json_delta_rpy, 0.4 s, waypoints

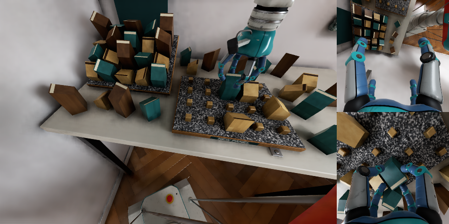R 344 -329 89, 0 0 -100, 84 -54 0, 51, tips 0 -32 123, 32 0 123, 0 32 123, -32 0 123. L 448 14 515, 0 0 -100, -89 -45 0, 126, tips 0 73 123, 73 0 123, 0 -73 123, -73 0 123. Base. Head -23 50. Camera 147 -30 282, 59 -25 -77, -39 -92 0

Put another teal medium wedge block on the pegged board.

{"right": {"position": {"x": 75.1, "y": 2.4, "z": 62.8}, "rotation": {"roll": 4.3, "pitch": 0.7, "yaw": -27.1}, "grip": 0.46, "thumb": {"thumb_x": 0.0, "thumb_y": -3.7, "thumb_z": -0.1}, "index": {"index_x": 4.0, "index_y": 0.0, "index_z": -0.1}, "middle": {"middle_x": 0.0, "middle_y": 4.1, "middle_z": -0.1}, "ring": {"ring_x": -3.7, "ring_y": 0.0, "ring_z": -0.1}}, "left": {"position": {"x": -0.3, "y": 0.1, "z": 0.1}, "rotation": {"roll": 0.0, "pitch": 0.0, "yaw": 0.1}}, "head": {"pan": 0.1, "tilt": -0.1}}
